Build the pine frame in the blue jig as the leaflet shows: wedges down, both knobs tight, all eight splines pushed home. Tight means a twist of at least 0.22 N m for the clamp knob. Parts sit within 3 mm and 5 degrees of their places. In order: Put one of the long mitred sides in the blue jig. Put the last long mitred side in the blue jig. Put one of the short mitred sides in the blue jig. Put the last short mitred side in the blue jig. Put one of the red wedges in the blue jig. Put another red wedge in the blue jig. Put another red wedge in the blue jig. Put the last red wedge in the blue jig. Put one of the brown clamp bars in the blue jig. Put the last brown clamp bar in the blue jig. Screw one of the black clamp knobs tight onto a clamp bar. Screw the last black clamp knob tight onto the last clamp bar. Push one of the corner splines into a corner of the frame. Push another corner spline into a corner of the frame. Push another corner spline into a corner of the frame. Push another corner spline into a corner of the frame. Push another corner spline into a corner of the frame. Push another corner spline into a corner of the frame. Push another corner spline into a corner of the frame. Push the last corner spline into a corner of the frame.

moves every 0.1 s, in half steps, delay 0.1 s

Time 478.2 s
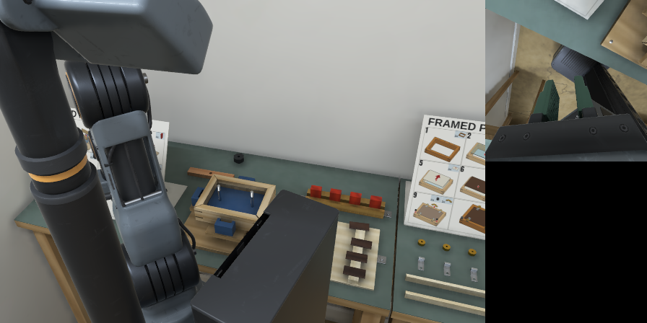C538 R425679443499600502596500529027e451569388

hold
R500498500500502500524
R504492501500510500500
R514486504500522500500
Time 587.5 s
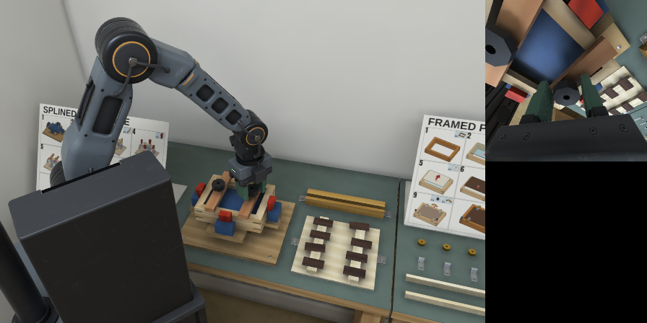C538 R499688462500600500569500572043e445576438

R500498500500390500500
R500500500500406500460
R500502500500442500460
R500500500500478500460
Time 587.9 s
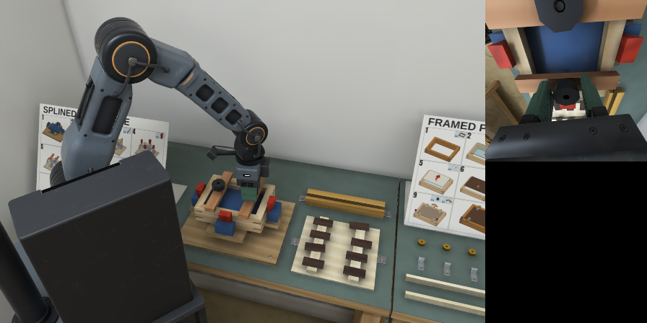C538 R499688461500600500511500599038e445576438

R500500500500498500462
hold
hold
R500500500500506500500
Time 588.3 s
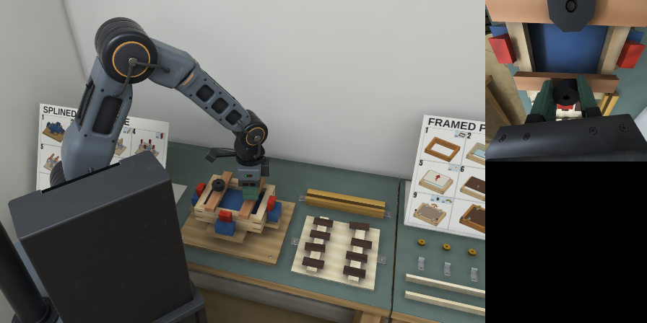C538 R499688461500600500510500600033e445576438

R500500500500534500500
R500500500500568500500
R500500500500596500500
R500500500500610500500
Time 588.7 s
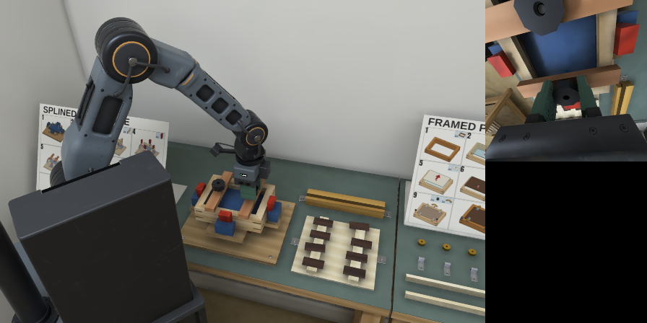C538 R499688462500600500551500586033e445576438

R500500500500618500500
R500500500500620500500
R500500500500620500500
R499500498500620500500
